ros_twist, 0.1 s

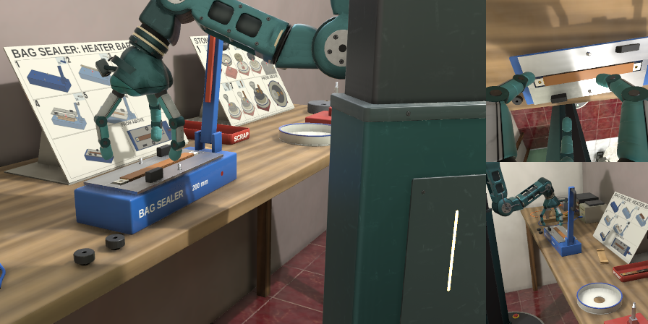R 199 336 118, 9 -3 -99, 23 -97 5, 107, tips 0 -66 153, 52 30 153, -51 30 153. Base. Camera -702 353 326, 95 -19 -26, -20 -98 0

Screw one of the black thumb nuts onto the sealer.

twist: {linear: {x: -0.103, y: 0.044, z: -0.005}, angular: {x: -0.06, y: 0.08, z: 0.68}}
gripper: {position: 0.089}
thumb: {thumb_x: 0.000, thumb_y: 0.025, thumb_z: 0.000}
index: {index_x: -0.030, index_y: -0.017, index_z: 0.000}
middle: {middle_x: 0.030, middle_y: -0.017, middle_z: 0.000}
cmd_vel: {linear: {x: 0.000, y: 0.000}, angular: {z: 0.00}}
